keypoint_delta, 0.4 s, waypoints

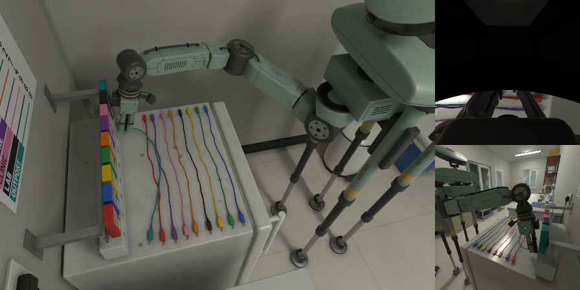R -279 772 685, -25 97 -7, -26 1 97, 11. Base. Camera 821, 4 78 62, 100 -5 0

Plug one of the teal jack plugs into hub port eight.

R500500500503500490497500511 B500500500
